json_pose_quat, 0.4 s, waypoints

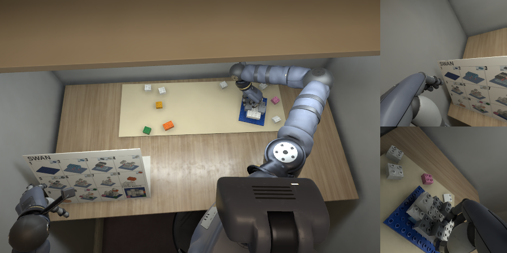R 295 -514 72, -12 21 -97, -87 -49 0, 15, tips 15 26 124, 15 66 125, 7 45 63, -10 43 56, -22 42 51. L 503 314 339, 0 0 -100, -100 0 0, 96, tips 15 12 123, 21 -106 124, 4 -106 125, -13 -107 122, -28 -104 102. Camera 167 85 1098, 24 -29 -93, -74 -68 2
{"right": {"position": [0.295, -0.514, 0.072], "rotation": [0.062, -0.858, 0.499, 0.105], "gripper": 0.015, "thumb": [0.015, 0.026, 0.124], "index": [0.015, 0.066, 0.125], "middle": [0.007, 0.045, 0.063], "ring": [-0.010, 0.043, 0.056], "little": [-0.022, 0.042, 0.051]}, "left": {"position": [0.503, 0.314, 0.339], "rotation": [0.000, 0.707, -0.707, 0.000], "gripper": 0.096, "thumb": [0.015, 0.012, 0.123], "index": [0.021, -0.106, 0.124], "middle": [0.004, -0.106, 0.125], "ring": [-0.013, -0.107, 0.122], "little": [-0.028, -0.104, 0.102]}}

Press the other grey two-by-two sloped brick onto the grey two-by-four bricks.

{"right": {"position": [0.295, -0.514, 0.073], "rotation": [0.063, -0.855, 0.503, 0.106], "gripper": 0.013, "thumb": [0.015, 0.025, 0.124], "index": [0.015, 0.067, 0.125], "ring": [-0.010, 0.044, 0.055], "little": [-0.021, 0.041, 0.052]}, "left": {"position": [0.503, 0.313, 0.340], "rotation": [0.000, 0.710, -0.705, 0.000]}}
